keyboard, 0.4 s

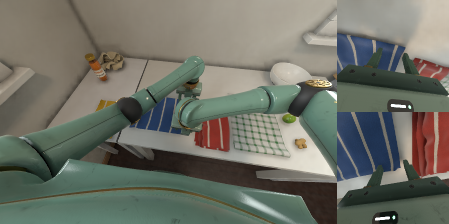R 73 492 193, 4 99 14, 98 -1 -18, 56. L 95 492 354, 0 100 -3, 99 0 -17, 56. Base. Head 8 60. Camera 527, 0 87 50, 100 0 0

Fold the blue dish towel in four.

R> d1 f19 j2 L> d6 f18 j2
